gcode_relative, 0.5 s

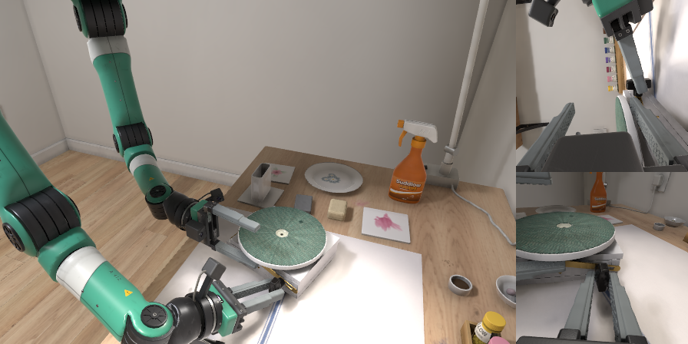R 527 -139 34, 53 77 -34, 82 -58 -2, 20. L 479 -104 101, 95 -30 0, 0 0 -100, 80. Base. Camera 624 -563 553, -24 82 -52, 96 29 0

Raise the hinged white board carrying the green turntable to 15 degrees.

T1 G91 G1 X0.0 Y0.0 Z0.0 A0.0 B0.0 C0.0 S0.0
T2 G91 G1 X-10.4 Y4.0 Z14.5 A-4.5 B-9.9 C0.4 S80.0
